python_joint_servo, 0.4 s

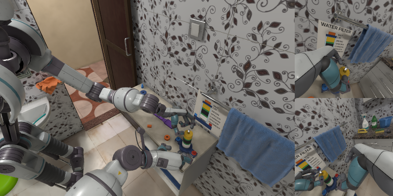R joints 25 69 -27 126 10 -49 128, 658 -332 968, 55 53 -64, 70 -72 0, 29, tips 24 24 134, 24 92 136, 8 54 93. L joints 52 8 -48 92 5 -55 94, 777 -209 907, 24 -73 -64, -94 -34 3, 28, tips 24 -24 134, 25 -92 135, 9 -54 88. Torso joints 509. Base. Camera 454 -675 1616, 18 73 -66, 96 -26 -3
right.servo_j([0.443, 1.196, -0.475, 2.191, 0.175, -0.860, 2.226])
right.gripper.move(0.029)
right.move_thumb(0.024, 0.024, 0.134)
right.move_index(0.024, 0.092, 0.136)
right.move_middle(0.008, 0.054, 0.093)
left.servo_j([0.903, 0.137, -0.842, 1.607, 0.080, -0.960, 1.637])
left.gripper.move(0.028)
left.move_thumb(0.024, -0.024, 0.134)
left.move_index(0.025, -0.092, 0.135)
left.move_middle(0.009, -0.054, 0.088)
torso.move(0.509)
base.move(0.000, 0.000, 0.000)

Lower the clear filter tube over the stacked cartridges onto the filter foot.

right.servo_j([0.443, 1.196, -0.475, 2.189, 0.175, -0.859, 2.226])
right.move_thumb(0.024, 0.025, 0.134)
right.move_index(0.025, 0.091, 0.136)
left.servo_j([0.939, 0.200, -0.815, 1.748, 0.160, -1.083, 1.623])
left.gripper.move(0.029)
left.move_middle(0.009, -0.054, 0.093)
